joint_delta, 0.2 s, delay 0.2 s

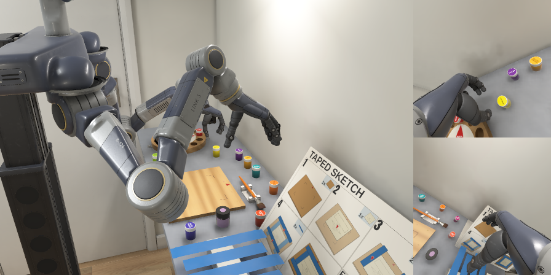R joints 58 76 -55 112 61 -101 38, 474 -257 304, 0 0 -100, 100 -1 0, 96, tips 15 -12 123, 21 106 124, 4 106 125, -13 107 122, -28 104 102. L joints 46 27 -49 104 5 -86 26, 516 277 98, 1 1 -100, -95 -33 -1, 43, tips 15 -18 124, 24 -76 125, 7 -76 126, -10 -41 65, -22 -40 57. Torso joints 612. Base. Camera 188 -998 673, 21 89 -41, 97 -24 -2

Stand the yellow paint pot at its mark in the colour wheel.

L465476482476460530541501t500501500i500500500r500500501l500500502 B500500500
